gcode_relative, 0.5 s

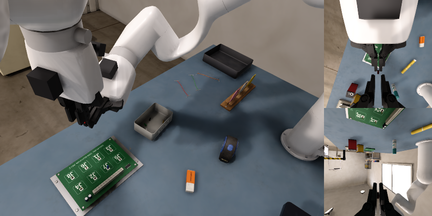R 510 149 211, -33 91 -26, -94 -34 0, 4. L 498 183 263, 1 0 -100, -94 -34 0, 12. Camera 224 317 572, 37 -58 -72, -79 -61 9

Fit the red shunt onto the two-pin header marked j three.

T1 G91 G1 X0.0 Y-0.1 Z0.0 A0.0 B0.0 C0.0 S0.1
T2 G91 G1 X-0.2 Y0.2 Z-13.5
